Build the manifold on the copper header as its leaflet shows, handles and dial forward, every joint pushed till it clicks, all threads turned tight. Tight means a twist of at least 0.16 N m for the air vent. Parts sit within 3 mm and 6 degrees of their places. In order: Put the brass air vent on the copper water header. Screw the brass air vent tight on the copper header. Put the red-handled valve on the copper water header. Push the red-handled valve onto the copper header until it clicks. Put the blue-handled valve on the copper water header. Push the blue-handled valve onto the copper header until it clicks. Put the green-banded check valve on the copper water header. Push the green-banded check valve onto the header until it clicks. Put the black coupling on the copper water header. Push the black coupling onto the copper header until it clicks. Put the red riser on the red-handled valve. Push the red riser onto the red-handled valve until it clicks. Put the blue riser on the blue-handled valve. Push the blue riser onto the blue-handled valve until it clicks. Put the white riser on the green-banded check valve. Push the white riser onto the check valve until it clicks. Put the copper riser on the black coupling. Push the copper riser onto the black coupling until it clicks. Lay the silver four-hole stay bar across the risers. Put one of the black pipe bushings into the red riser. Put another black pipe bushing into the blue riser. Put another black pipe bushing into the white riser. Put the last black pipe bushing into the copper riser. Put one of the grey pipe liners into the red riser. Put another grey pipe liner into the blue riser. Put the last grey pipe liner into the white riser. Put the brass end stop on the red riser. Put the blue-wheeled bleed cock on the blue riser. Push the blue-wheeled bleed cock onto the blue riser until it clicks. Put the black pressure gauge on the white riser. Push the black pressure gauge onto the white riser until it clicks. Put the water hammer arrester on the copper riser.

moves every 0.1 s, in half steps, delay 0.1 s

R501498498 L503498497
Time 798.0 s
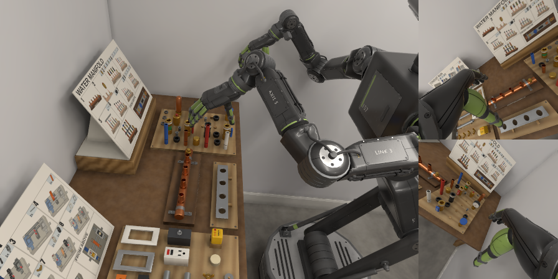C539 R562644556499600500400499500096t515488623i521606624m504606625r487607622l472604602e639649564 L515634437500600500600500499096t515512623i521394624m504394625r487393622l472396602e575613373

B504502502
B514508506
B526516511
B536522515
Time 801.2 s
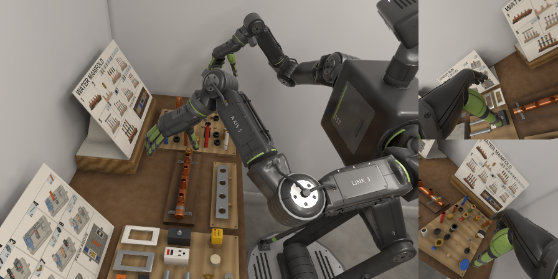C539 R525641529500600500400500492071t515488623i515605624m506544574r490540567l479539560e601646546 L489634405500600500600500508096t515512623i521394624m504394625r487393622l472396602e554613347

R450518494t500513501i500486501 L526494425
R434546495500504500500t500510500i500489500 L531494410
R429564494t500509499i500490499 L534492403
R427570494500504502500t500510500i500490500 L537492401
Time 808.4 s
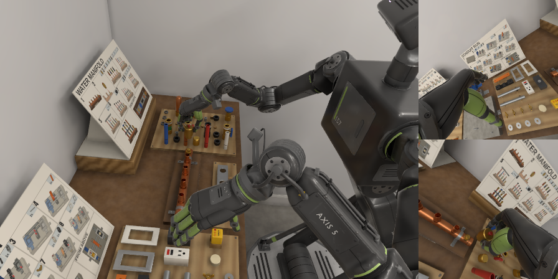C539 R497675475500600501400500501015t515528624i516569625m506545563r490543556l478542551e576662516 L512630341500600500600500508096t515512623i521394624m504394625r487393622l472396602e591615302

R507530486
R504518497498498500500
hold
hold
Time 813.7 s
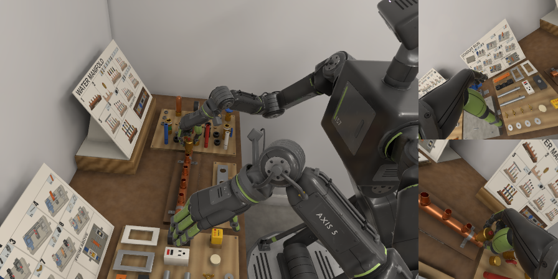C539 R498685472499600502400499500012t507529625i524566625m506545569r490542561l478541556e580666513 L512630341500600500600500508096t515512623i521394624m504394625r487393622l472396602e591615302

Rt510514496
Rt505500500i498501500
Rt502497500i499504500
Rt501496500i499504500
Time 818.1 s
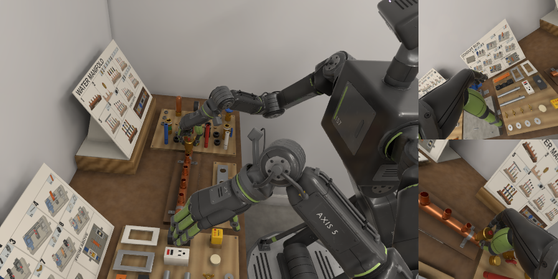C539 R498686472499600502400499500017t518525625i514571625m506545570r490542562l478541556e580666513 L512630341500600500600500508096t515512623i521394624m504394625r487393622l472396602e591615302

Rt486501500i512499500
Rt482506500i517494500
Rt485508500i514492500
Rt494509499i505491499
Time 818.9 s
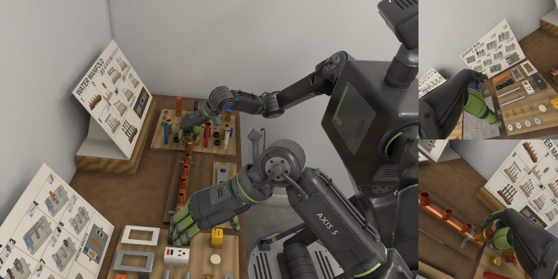C539 R498686472499600502400499500004t500534624i531562625m506545570r490542562l478541556e580666513 L512630341500600500600500508096t515512623i521394624m504394625r487393622l472396602e591615302

Rt512508499i494492497
Rt512508498i493492497
Rt513509497i492492496
Rt513510497i491491496
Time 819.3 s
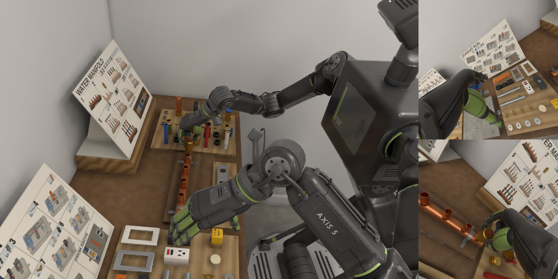C539 R498685472499600502400499500008t503531625i528564625m506545570r490542562l478541556e580666513 L512630341500600500600500508096t515512623i521394624m504394625r487393622l472396602e591615302

Rt513511496i492490496
Rt512513496i494489497
Rt510514496i497488497
Rt505500500i497501500
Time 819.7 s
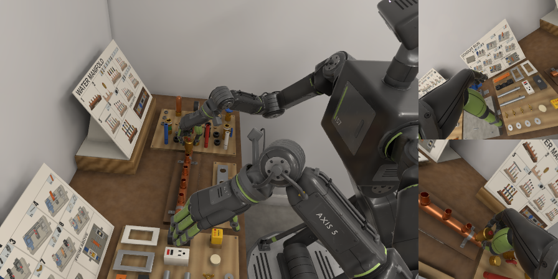C539 R498686472499600502400499500014t512527625i518568625m506545570r490542562l478541556e580666513 L512630341500600500600500508096t515512623i521394624m504394625r487393622l472396602e591615302

Rt503497500i498503500
Rt502496500i499504500
Rt498497500i502503500
Rt490499500i509501500
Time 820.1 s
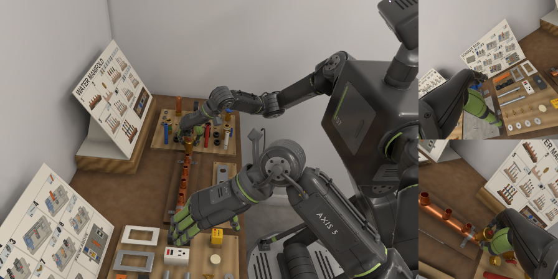C539 R498685471499600502400499500019t518524625i514571625m506545570r490542562l478541556e580666513 L512630341500600500600500508096t515512623i521394624m504394625r487393622l472396602e591615302

Rt483504500i515496500
Rt482508500i516493500
Rt490509499i509492499
Rt501511499i501490499
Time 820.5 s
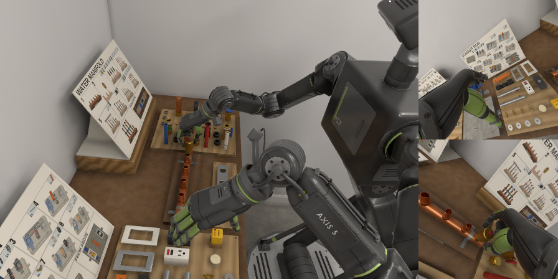C539 R498686471499600502400499500016t501526625i530569625m506545570r490542562l478541556e580666513 L512630341500600500600500508096t515512623i521394624m504394625r487393622l472396602e591615302

Rt508513499i494488498
Rt510512499i493488497
Rt511508499i494491497
Rt511508499i494492497
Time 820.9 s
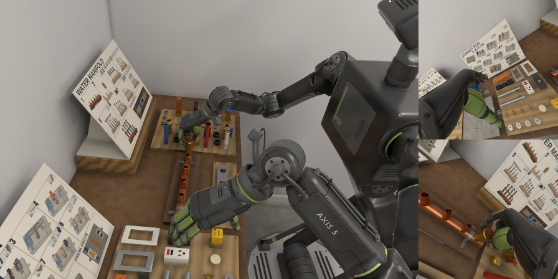C539 R498685471499600502400499500005t500534625i531562625m506545570r490542562l478541556e580666513 L512630341500600500600500508096t515512623i521394624m504394625r487393622l472396602e591615302

Rt512508498i493492496
Rt513509498i492492497
Rt514509497i492491496
Rt514511497i492490497
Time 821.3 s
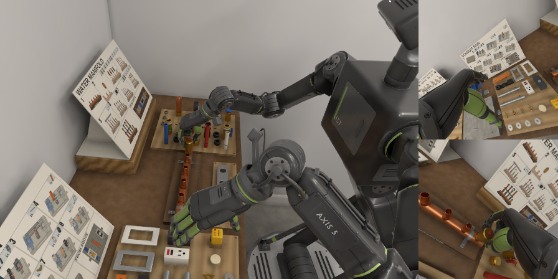C539 R498686471499600502400499500010t504530625i526565625m506545570r490542562l478541556e580666513 L512630341500600500600500508096t515512623i521394624m504394625r487393622l472396602e591615302

Rt513512496i494489496
Rt511514496i496488497
R502498500
Rt503499499i498502500
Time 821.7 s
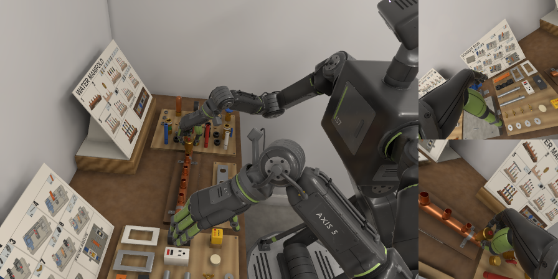C539 R498686472499600502400499500014t514527625i517568625m506545570r490542562l478541556e580666513 L512630341500600500600500508096t515512623i521394624m504394625r487393622l472396602e591615302

Rt502496499i499505500
Rt500496500
Rt493498500i506502500
Rt485502500i513498500
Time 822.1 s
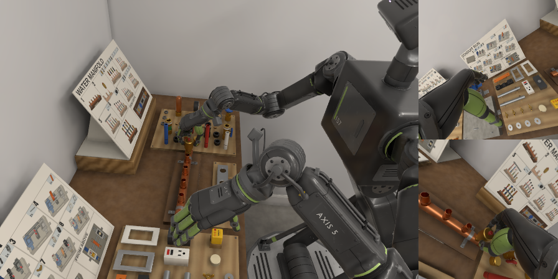C539 R498686471499600502400499500020t518524624i515573625m506545570r490542562l478541556e580666513 L512630341500600500600500508096t515512623i521394624m504394625r487393622l472396602e591615302

Rt482507500i517493500
Rt487509500i512492500
Rt497510500i504491499
Rt506512499i496489498
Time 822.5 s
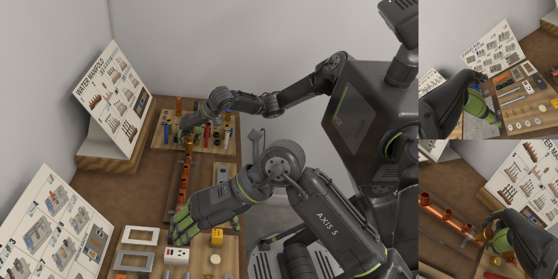C539 R498686471499600502400499500012t499529625i532567625m506545570r490542562l478541556e580666513 L512630341500600500600500508096t515512623i521394624m504394625r487393622l472396602e591615302

Rt510513499i493487497
Rt511509500i494491498
Rt511508499i494492497
Rt512508499i494492497
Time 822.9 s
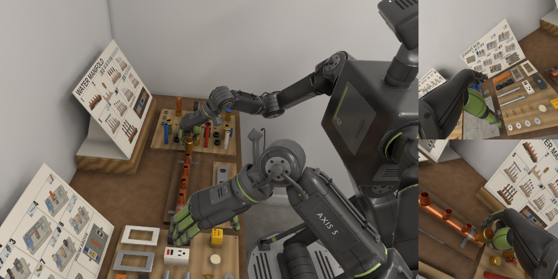C539 R498686471499600502400499500005t501533625i531562625m506545570r490542562l478541556e580666513 L512630341500600500600500508096t515512623i521394624m504394625r487393622l472396602e591615302

Rt513509497i493492496
Rt513509497i492492496
Rt514510496i492491496
R502498502t513512496i493490497
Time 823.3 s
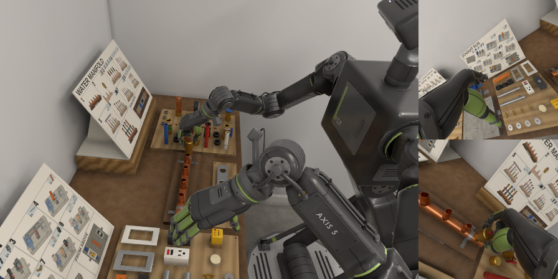C539 R498686471499600502400499500011t506529625i525566625m506545570r490542562l478541556e580666513 L512630341500600500600500508096t515512623i521394624m504394625r487393622l472396602e591615302

Rt512513496i494489497
hold
Rt504500500i497501500
R502498500t502497500i498504500
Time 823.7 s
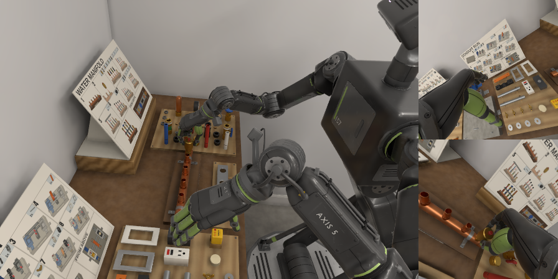C539 R498686472499600502400499500015t516527625i516568625m506545570r490542562l478541556e580666513 L512630341500600500600500508096t515512623i521394624m504394625r487393622l472396602e591615302

Rt501496500i499504500
Rt496497500i503503500
Rt488500500i511500500
Rt482505500i516495500
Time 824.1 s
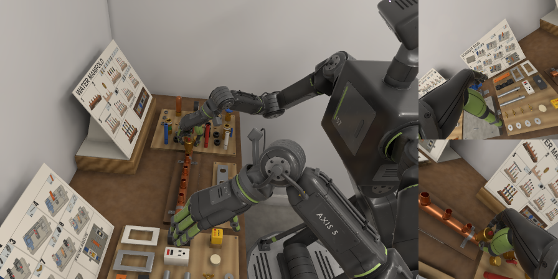C539 R498686471499600502400499500021t517523625i515573625m506545570r490542562l478541556e580666513 L512630341500600500600500508096t515512623i521394624m504394625r487393622l472396602e591615302

Rt484508500i515492500
Rt493509499i508492499
Rt503512499i499490498
Rt509513498i493488497
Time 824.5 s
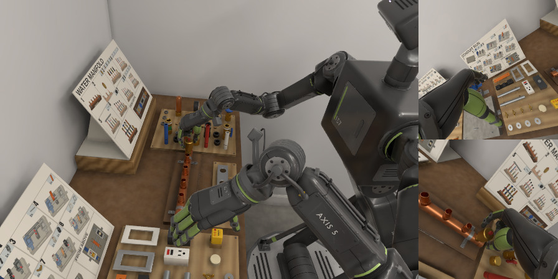C539 R498686471499600502400499500010t498530625i533566625m506545570r490542562l478541556e580666513 L512630341500600500600500508096t515512623i521394624m504394625r487393622l472396602e591615302

Rt511508500i493490498
Ri494492498
Rt511507499
Rt511508498i494492497
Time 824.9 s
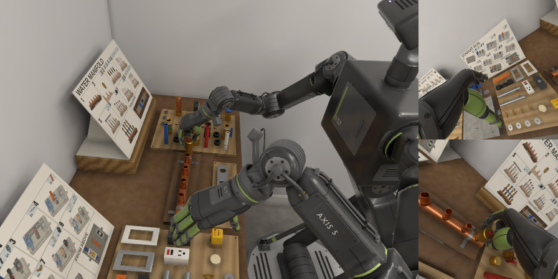C539 R498686471499600502400499500005t502533625i529562625m506545570r490542562l478541556e580666513 L512630341500600500600500508096t515512623i521394624m504394625r487393622l472396602e591615302

Rt513508497i493492496
Rt513509497i492491496
Rt513511496i492490496
Rt512513496i493489497
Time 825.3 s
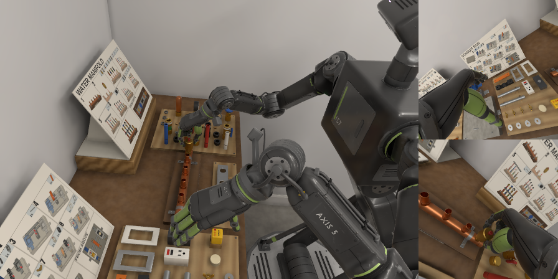C539 R498686472499600502400499500012t508529625i524566625m506545570r490542562l478541556e580666513 L512630341500600500600500508096t515512623i521394624m504394625r487393622l472396602e591615302

Rt511514496
Rt506500499i497500500
Rt503498500i498503500
Rt502496500i499504500
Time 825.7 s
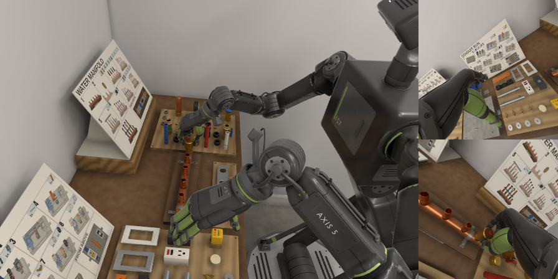C539 R498686472499600502400499500015t517527625i515569625m506545570r490542562l478541556e580666513 L512630341500600500600500508096t515512623i521394624m504394625r487393622l472396602e591615302

Rt499497500i501503500
Rt491499500i508501500
Rt484503500i515497500
Rt482507500i516493500
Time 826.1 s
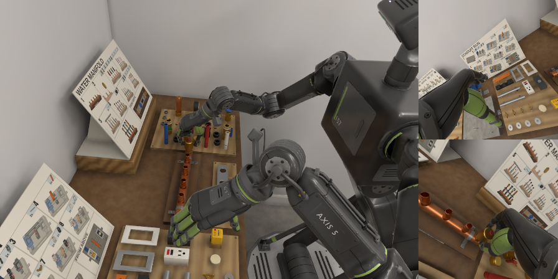C539 R498686471499600502400499500020t515523625i517573625m506545570r490542562l478541556e580666513 L512630341500600500600500508096t515512623i521394624m504394625r487393622l472396602e591615302

Rt488509500i510492500
Rt498510500i501491499
Rt507513499i495488498
Rt510513498i493488497
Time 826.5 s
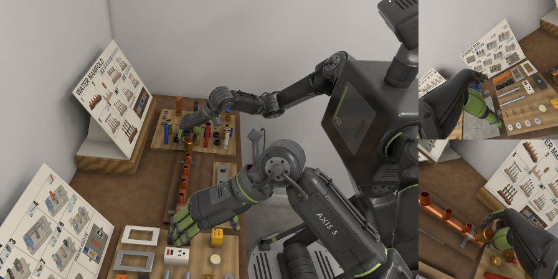C539 R498686471499600502400499500007t498532625i532564625m506545570r490542562l478541556e580666513 L512630341500600500600500508096t515512623i521394624m504394625r487393622l472396602e591615302

Rt511508499i494491497
Rt511508499
Rt512508499i494492497
Rt513509498i493492497
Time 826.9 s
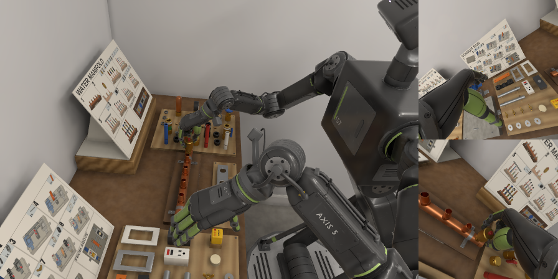C539 R498686471499600502400499500006t501533625i530563625m506545570r490542562l478541556e580666513 L512630341500600500600500508096t515512623i521394624m504394625r487393622l472396602e591615302

Rt514509497i492492496
Rt514510496i492491496
Rt514512496i493489496
Ri495488497
